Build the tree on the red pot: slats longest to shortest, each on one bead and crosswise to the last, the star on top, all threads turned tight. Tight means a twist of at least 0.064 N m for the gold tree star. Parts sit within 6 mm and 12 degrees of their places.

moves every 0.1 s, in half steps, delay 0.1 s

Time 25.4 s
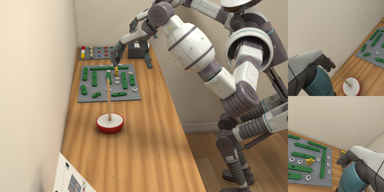C529 R504665733500600500403500525119t521486652i530630654m506630655e576633830 L492642577500600500597500474119t521514652i530370654m506370654e596662537

hold
R500494500e493516498 L500494500
R502480499 L502480499
R502464499e475548483 L502464499e506464498
R502452499e471556476 L504454501501500502500e508450497
R500454500e480532477 L501448502e511442496
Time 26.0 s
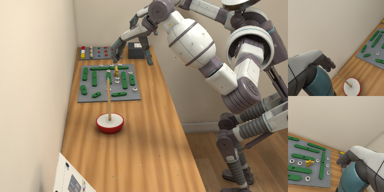C529 R504659733499600499403500525119t521486652i530630654m506630655e573638829 L493636576499600500597501474119t521514652i530370654m506370654e596657537

R502454499e487510479 L500454500e509442497
R500456500e489506479 L499454498e508446497
R497458499e489504479 L499458498e508448497
R497466499e491506480 L498464501e509450497
R500470500e490510478 L498470501e508456499
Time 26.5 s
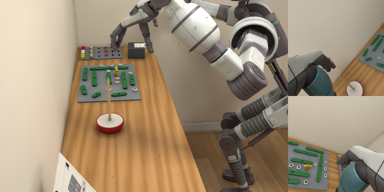C529 R504645733500600499403500525119t521486652i530630654m506630655e568643822 L493623577499600500597501474119t521514652i530370654m506370654e600639536

R500474500e490518476 L498472501500500500500e506464498
Re491528473 L498484501e500480500
R497500499e494526481
R497506499e494516489
hold
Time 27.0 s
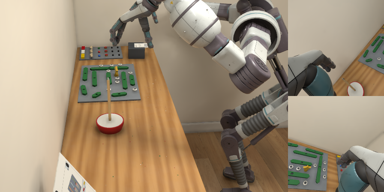C529 R504642733500600499403500525119t521486652i530630654m506630655e566648817 L492620577499600500597501474119t521514652i530370654m506370654e600634536

hold
L503496501500500500500
B500501500
B499504500
B499507500
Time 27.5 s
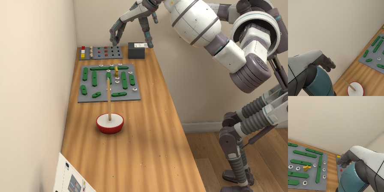C529 R504642733499600500403500525119t521486652i530630654m506630655e566648817 L492619577499600500597500474119t521514652i530370654m506370654e601633535

B498511500
B497515500
B497519500
B497522501
L499502496 B496525501
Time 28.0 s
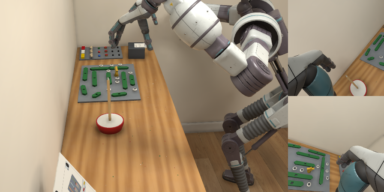C529 R503642724499600500403500525119t521486652i530630654m506630655e565648808 L492619568499600500597500474119t521514652i530370654m506370654e600633526

B495528500
B495531500
B494533501
B494534501
B494536500
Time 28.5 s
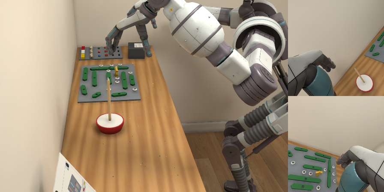C529 R501642706500600500403500525119t521486652i530630654m506630655e563648791 L490619550499600500597500474119t521514652i530370654m506370654e599634509

B494537500
B493538500
L500500500 B493539501
B494540501
B494539501
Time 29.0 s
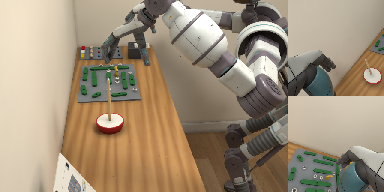C529 R499642685499600500403500525119t521486652i530630654m506630655e561648770 L489619529499600500597500475119t521514652i530370654m506370654e597633488

B493538500
B493537500
B494536500
B495534501
B495533501
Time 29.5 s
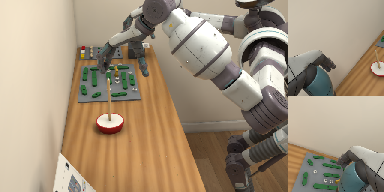C529 R497642664499600500403500525119t521486652i530630654m506630655e559648749 L487619508499600500597501475119t521514652i530370654m506370654e595634468

B495530501
B495528500
B496525500
B496521500
B497518500
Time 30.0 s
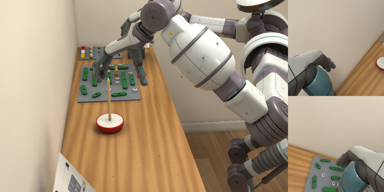C529 R496642649500600500403500525119t521486652i530630654m506630655e558648735 L486619493499600500597500475119t521514652i530370654m506370654e594634453

B498515500
B498511500
B498507501
hold
hold
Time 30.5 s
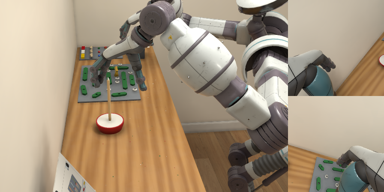C529 R495642644500600500403500524119t521486652i530630654m506630655e557648730 L485620488500600500597500475119t521514652i530370654m506370654e594634448

hold
hold
hold
hold
hold
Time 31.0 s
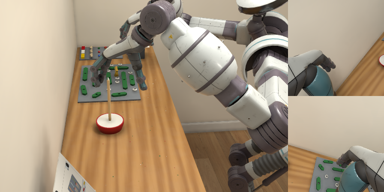C529 R495642644500600500403500524119t521486652i530630654m506630655e557648729 L485619488500600500597500475119t521514652i530370654m506370654e594634448

hold
hold
hold
Ri498500500m500488500
Ri495500500m500458491
Ri493500499m501433464
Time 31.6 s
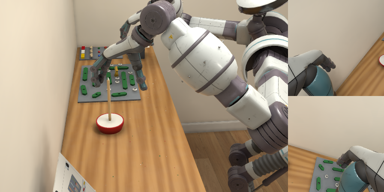C529 R496642644500600500403500524115t521486652i528629654m506614654e557648729 L485619488499600500597500475119t521514652i530370654m506370654e594634448

Ri494500499m503441446
Rm501468454
Rm500493476
Rm501498489
hold
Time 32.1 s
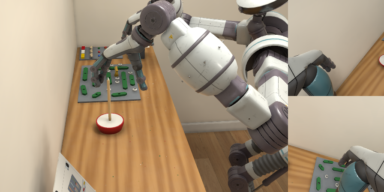C529 R496642644500600500403500524086t521486652i522629653m508556598e557648729 L485619488499600500597500475119t521514652i530370654m506370654e594634448

hold
R490514520498498501500t500503501i500490502e522488535
R478532541494496502500t500506501i500487502e543476564
R468546568492496501500t500509501i500485501e564474588
R462558581488494502500t500510500i500488500e572492588
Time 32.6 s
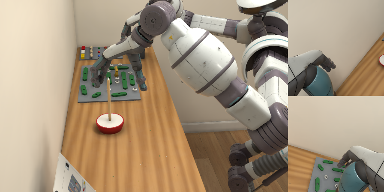C529 R491648652499600497402500522072t522492653i522616655m509554593e565644740 L485620488499600500597501475119t521514652i530370654m506370654e594634448

R458562588486494503500t500510500i500489500e570524576
R457566586486492503500t500510500i500490497e565548562
R456566587488492502500t499511500i500490491e555566545
R456564587489494504500t500510500i502490486e553568537
R457568586488494502500t500510495i502491484e555558536
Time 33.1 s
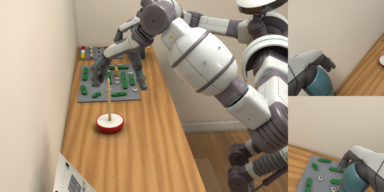C529 R481663672498599488401500516049t521507653i522599648m509554593e578652753 L486619488499600500597501475119t521514652i530370654m506370654e594634448

R457568586488494502500t502511487i502491489e551544531
R457568584488494502500t502510484i501491495
R457568584489494504500t502509485i501497499
R458570582491494503500t501508491i501497500
R459572584490494501500t500505497i500500501
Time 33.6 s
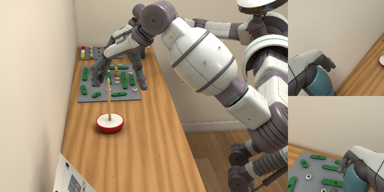C529 R470681694498597478400500510027t524523636i525587635m509554593e590665760 L486619488499600500597501475119t521514652i530370654m506370654e594634448

R460572581490494501500t500503502i501494498m500500498
R459572579491494503500t500497500i500499500m499500500e516526503
R459574579491496503500t500500499m499500500
R459574579490496501500t500504498m500500501
R461574577490496501500t501508497i501494498m501500499
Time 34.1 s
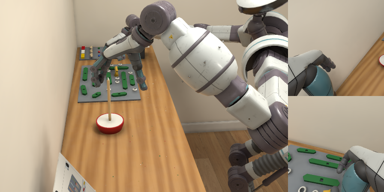C529 R458702717499595468400500503022t524527634i526585635m508554593e594674760 L486619488499600500597501475119t521514652i530370654m506370654e594634448

R463572572492496501500t500501500i499500500m501500500
R469560559494496502500t500499500i500501500
R476544542496498501500t499500501i499504501
R489522523498500501500t500501500
hold
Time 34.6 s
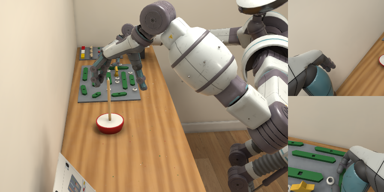C529 R450716731500593462400500500019t524531633i525586635m509554593e589679755 L485619488499600500597500475119t521514652i530370654m506370654e594634448

hold
hold
R494512483501500502500t500501500i500499500
R492522469t500505500i501495500
R495528468501500502500e501510496
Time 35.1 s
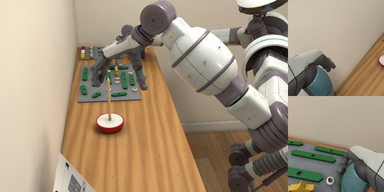C529 R450717729499593462400499500018t524531633i525585635m509554593e590679755 L486619488499600500597500475119t521514652i530370654m506370654e594634448

R499522479501502504500i501495500
R501514491i500495500
R501508497t500501500
Rt500502500i500496500
R499500498t500503500i501496500
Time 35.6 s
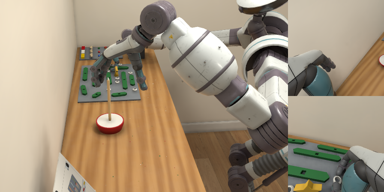C529 R450721725498593463400498501009t524536633i526577635m509554593e590682754 L486619488499600500597500475119t521514652i530370654m506370654e594634448

Rt500499500i500499500
Rt500500499i500499499
Rt500502499i500498499m500500497
R500496500m500499496
R500476500t500504499i500496499
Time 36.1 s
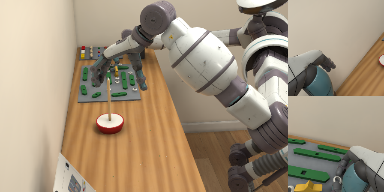C529 R449721725498593463400498501008t524537633i527576635m509554591e590682754 L486619488499600500597500475119t521514652i530370654m506370654e594634448

R500450500t500503499i500497499m500500496
R500424494m500500496
R502412480499498498500
R505414452499496498500m500501497e487464504
R507428426500496500500
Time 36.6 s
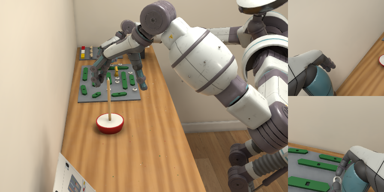C529 R450704722498593463400498500007t524537633i526576635m509554585e589677755 L486619488499600500597500475119t521514652i530370654m506370654e594634448

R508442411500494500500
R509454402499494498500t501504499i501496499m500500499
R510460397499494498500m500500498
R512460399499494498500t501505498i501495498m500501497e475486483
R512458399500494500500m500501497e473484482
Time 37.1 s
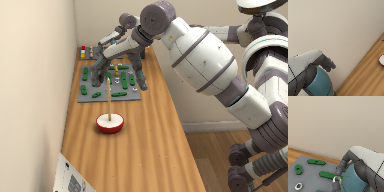C529 R452690696500593463400499495008t524537633i527575636m509555582e584672753 L485619488500600500597500475119t521514652i530370654m506370654e594633448

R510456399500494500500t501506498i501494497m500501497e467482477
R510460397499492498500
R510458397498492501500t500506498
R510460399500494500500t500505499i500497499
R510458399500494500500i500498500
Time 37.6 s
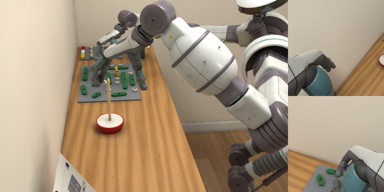C529 R456678666503593463401499489000t525543632i528569633m509556579e573668745 L485619488500600500597500475119t521514652i530370654m506370654e594633448

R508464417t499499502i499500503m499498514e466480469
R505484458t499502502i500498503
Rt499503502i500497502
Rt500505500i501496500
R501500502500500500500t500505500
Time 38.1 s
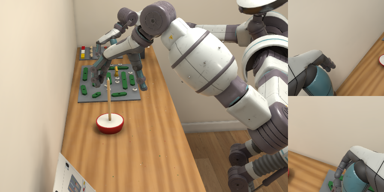C529 R457674656504593463401499487000t524547634i528566636m508554593e569665741 L486619488500600500597500475119t521514652i530370654m506370654e594634448

R500498500t500501500i499503500
R496490512500498500500t500496500i499507500
R489480531500496500500t500492500i498510499
R484470554500494500500t500489500i499511500
R481462568499492498500t500488500i498511500
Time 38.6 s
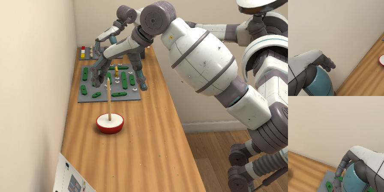C529 R455670660504593464401499485001t524543634i527574635m508554593e569664741 L486619488499600500597500475119t521514652i530370654m506370654e594634448

R480458577499490498500t500490500i499510500
R478460579499490498500
R479468581499492498500t500497500
R478474577500492500500e497472503
R482482565500492500500e496476501
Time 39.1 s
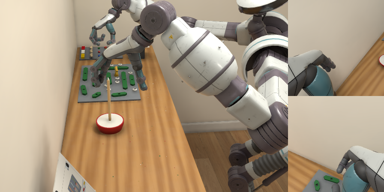C529 R450661681509593463403500477018t524531633i525586635m508554593e569658743 L486619488499600500597500475119t521514652i530370654m506370654e594634448

R487490549e498484501
R492498526500498500500
hold
hold
hold
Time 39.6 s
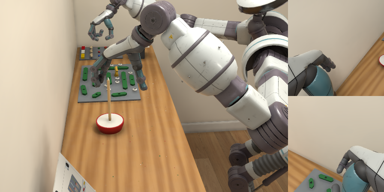C529 R448659689510592463404500474018t524531633i525586635m508554593e568654743 L485619488499600500597500475119t521514652i530370654m506370654e594634448

R501524497
R504550494
R506578492
R505594490
R506604487e520550508
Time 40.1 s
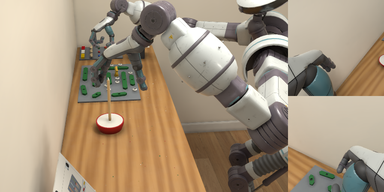C529 R448671688510593464403500474018t524531633i525586635m508554593e570660744 L486619488499600500597500475119t521514652i530370654m506370654e594634448

R508606487
R509604489
R509606489
R507602489
R507600489e518544496
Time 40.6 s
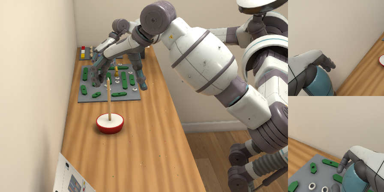C529 R450699685510593464404500474018t524531633i525586635m508554593e575674744 L486619488499600500597500475119t521514652i530370654m506370654e594634448

R505580490
R504558494
R503530497
R502512499
hold
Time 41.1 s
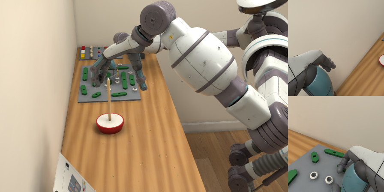C529 R451715683510593463403500474018t524531633i525586635m508554593e579683743 L485619488499600500597500475119t521514652i530370654m506370654e594634448

hold
R499510484t500504500i500497500
R497522467501502502500t500505500i500495500
R501530466
R503526478501502502500i500495500
R504516488i501495500
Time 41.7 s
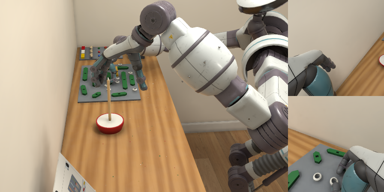C529 R451719678509593464403499475012t524535633i526582635m508554593e578685742 L485619488500600500597500475119t521514652i530370654m506370654e594634448

R501506497t500501500i501495500
Rt500502500i501495500
R500500500t500503500i500495500
Rt500500499i500499499
Rt500502498i500497498m501500497
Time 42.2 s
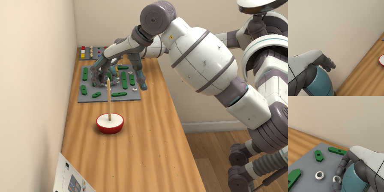C529 R451721677508593464403499475008t524537634i526576636m508554593e579687741 L486619488499600500597500475119t521514652i530370654m506370654e594634448

Rm501499496
R500496500t501504499i501496499
R499478496m500500496
R501454489t500503499i500497499m500500496
R504438463e486472503
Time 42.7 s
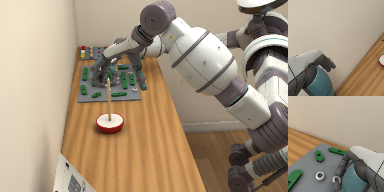C529 R451718676508593464403499475007t524537633i527575636m509554588e578685741 L485619488500600500597500475119t521514652i530370654m506370654e594634448

R510434435m500501497
R510430418
R512432416m500501498
R512432416t501504499i501496498m500501498
R512434416m500501497e466470474
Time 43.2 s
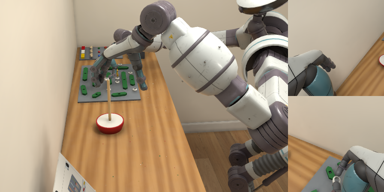C529 R454702660508593464403499475008t524537633i526575636m509555584e573680739 L486619488500600500597500475119t521514652i530370654m506370654e594633448

R510432416t501505499i501495498m500501497e463466472
R512432416500498500500t500505498m500500497e461468467
R512434416t500506498e463468464
R512432416i501493497
R512434416499500498500i501494497
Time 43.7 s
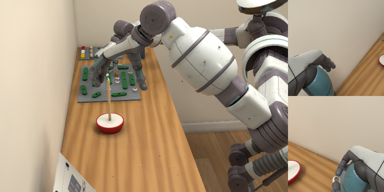C529 R457682635508593464403499475008t524537634i527575636m509555579e561670729 L485619488500600500597500475119t521514652i530370654m506370654e594633448

R512434416
R511436414m500501499
R512438411
R511442408t500505498i501495498e462456443
R513448407t500503499i500496499m500499502
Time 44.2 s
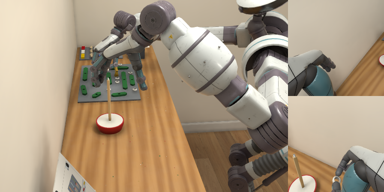C529 R460665612509593464403500474008t524537634i527575636m509556579e551660715 L485619488500600500597500475119t521514652i530370654m506370654e594633448

R514456404m500499503
R512466405m500499504
R511482420
R508496442500500500500
R502502470i501496498m500500501
